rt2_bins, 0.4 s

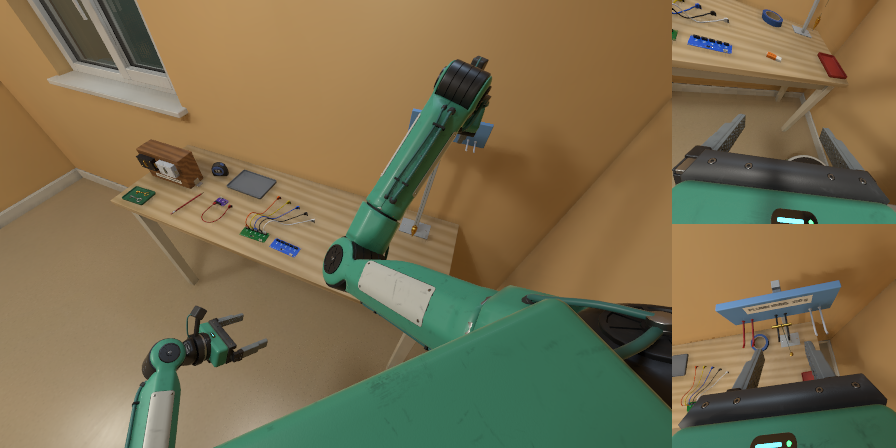R 600 -502 532, 44 -44 -78, -71 -71 0, 60. L 472 86 143, 24 -79 -57, -88 -43 22, 110. Camera 129 -29 903, 61 -24 -76, -36 -93 0

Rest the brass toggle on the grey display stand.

0 95 162 141 117 118 129 117 128 129 128 128 128 128 0
